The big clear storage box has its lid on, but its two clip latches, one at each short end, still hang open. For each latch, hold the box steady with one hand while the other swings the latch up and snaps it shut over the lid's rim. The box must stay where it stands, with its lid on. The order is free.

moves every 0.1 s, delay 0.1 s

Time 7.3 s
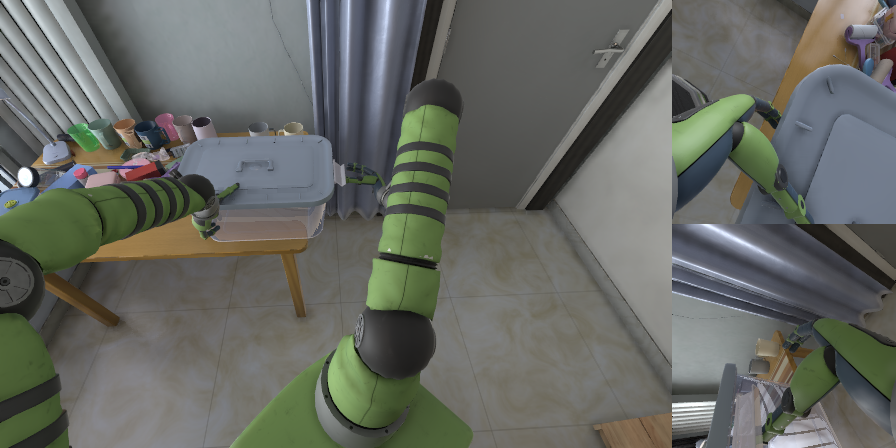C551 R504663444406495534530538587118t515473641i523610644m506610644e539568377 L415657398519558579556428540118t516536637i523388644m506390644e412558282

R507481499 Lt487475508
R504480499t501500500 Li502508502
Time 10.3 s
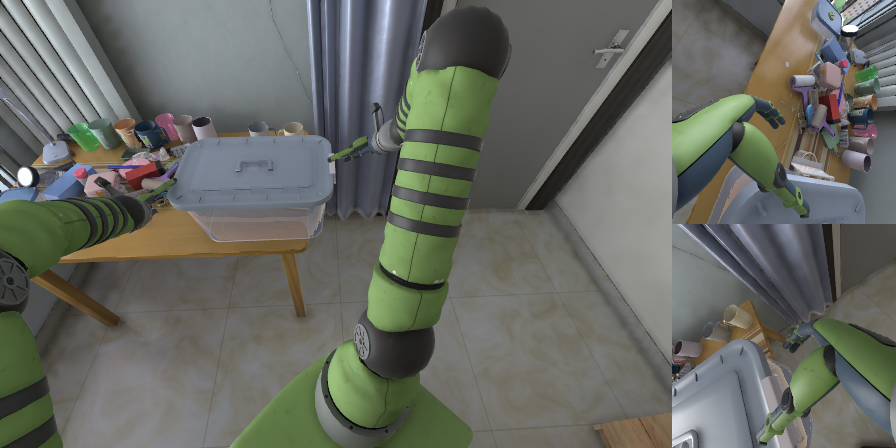C551 R496645438417556499536555575118t515472641i523610644m506610644e531535349 L367650405512533593572432515118t515526641i523390644m506390644e414562286

R483501495492494487500 L468515527512500506500e542564543
R483502494492494487500 L472520528513500507500e531574538
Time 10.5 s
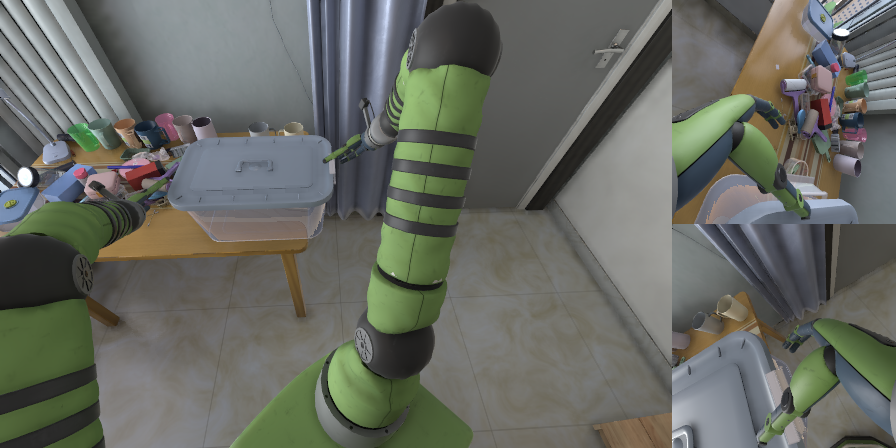C551 R493646437422562493538556574118t515472641i523610644m506610644e527534349 L361653409512528595574434510118t515527641i523390644m506390644e422573294

R481502494491494487500 L476529529514500507500e522586533
R482503494491494488500 L482535528515500507500e515590526
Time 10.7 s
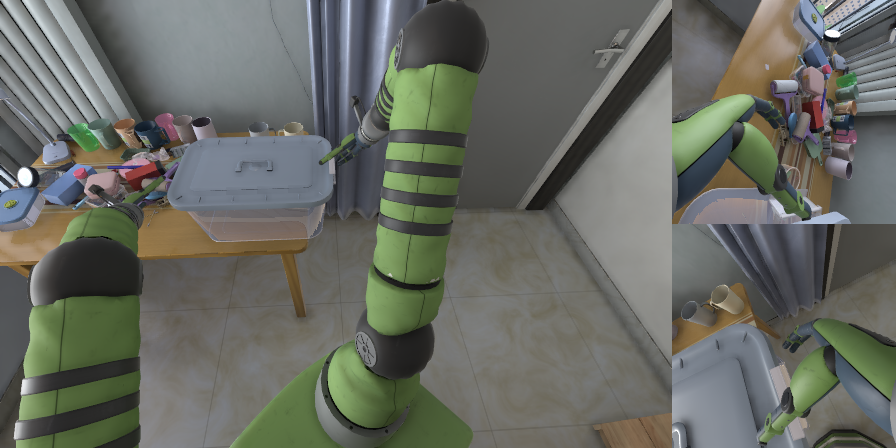C551 R490647436427567487540557572118t515472641i523610644m506610644e523534350 L355656414511521597577436505118t516528641i523390644m506390644e425586299

R486503496494496491500 L491531522512500506500
R491501497497498495500 L498521513508500504500
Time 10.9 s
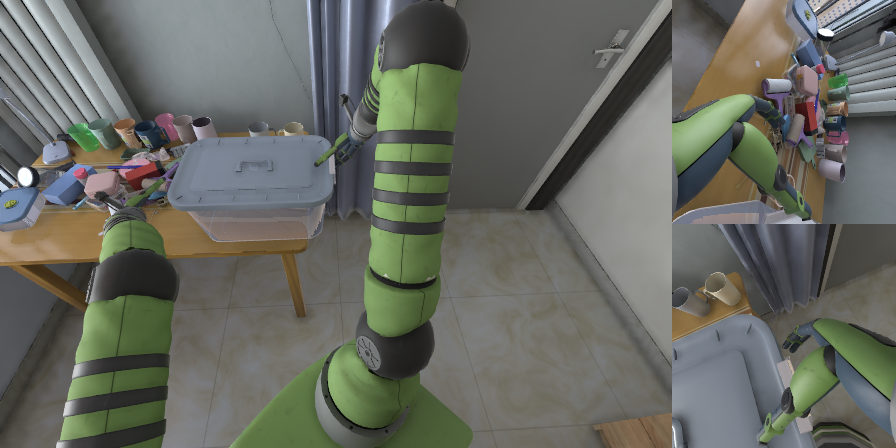C551 R488648435433572481541558570118t515472641i523610644m506610644e518534350 L352662420511514598580439499118t516528641i523390644m506390644e427600303

R495500497 L503514507505500502500
R496500498 L504512504504499501500
